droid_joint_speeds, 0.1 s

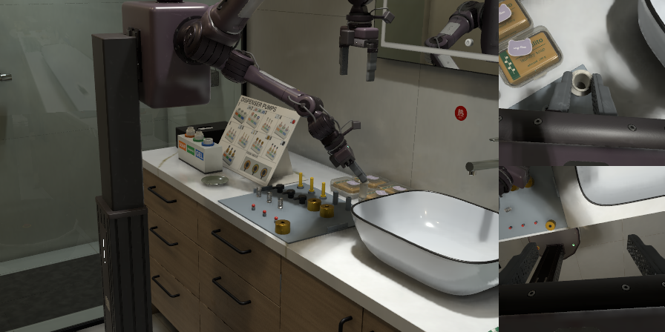R joints -22 139 31 102 -78 43 130, 460 -320 498, 0 0 -100, 0 -100 0, 110. L joints 66 -3 -100 53 -28 -27 -80, 621 -155 140, 56 -33 -76, -50 -86 0, 23. Torso joints 885. Base. Camera -519 -1685 746, 42 86 -29, 90 -44 0

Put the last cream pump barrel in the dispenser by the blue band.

[0.00, 0.00, 0.00, 0.00, 0.00, 0.00, 0.00, 0.00, 0.00, 0.00, 0.00, 0.00, 0.00, 0.00, 0.00, 0.84, 0.000, 0.000, 0.000, 0.00]
